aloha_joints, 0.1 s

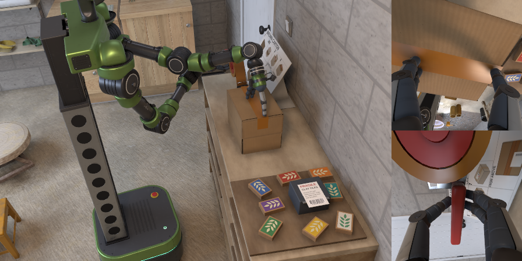R joints -46 24 82 -125 -51 -84, 677 123 230, 99 -16 -6, -7 -4 -100, 16, tips 0 -16 144, 12 19 146, -12 16 146. L joints -36 71 38 32 -85 132, 643 -264 207, -4 1 -100, 2 -100 -1, 126, tips 0 75 145, 12 -75 147, -12 -74 146. Torso joints 541. Base. Camera 25 -1567 1193, 19 77 -61, 95 -30 -8
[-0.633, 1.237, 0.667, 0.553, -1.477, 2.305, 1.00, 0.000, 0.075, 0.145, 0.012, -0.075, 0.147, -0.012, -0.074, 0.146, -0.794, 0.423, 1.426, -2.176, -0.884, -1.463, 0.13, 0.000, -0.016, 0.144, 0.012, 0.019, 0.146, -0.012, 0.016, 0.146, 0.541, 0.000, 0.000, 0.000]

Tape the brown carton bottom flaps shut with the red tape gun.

[-0.624, 1.282, 0.563, 0.576, -1.457, 2.301, 1.00, 0.000, 0.073, 0.146, 0.012, -0.074, 0.147, -0.012, -0.073, 0.147, -0.795, 0.407, 1.415, -2.189, -0.841, -1.530, 0.01, 0.000, 0.002, 0.136, 0.012, -0.001, 0.138, -0.012, -0.001, 0.139, 0.540, 0.000, 0.000, 0.000]
